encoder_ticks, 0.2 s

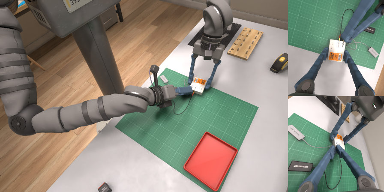R joints 36 32 -60 100 -118 42 -98, 515 55 26, 25 83 -50, 67 22 71, 2. L joints 76 43 -96 101 -116 69 -38, 527 122 21, 8 -32 -94, -97 -23 0, 53. Camera 718 -331 594, -46 37 -81, 74 66 -12
2454,2411,1362,3185,709,2530,937,2,2909,2532,958,3193,724,2830,1617,53

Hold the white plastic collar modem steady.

2454,2403,1360,3182,708,2528,937,0,2906,2529,962,3194,725,2824,1623,44
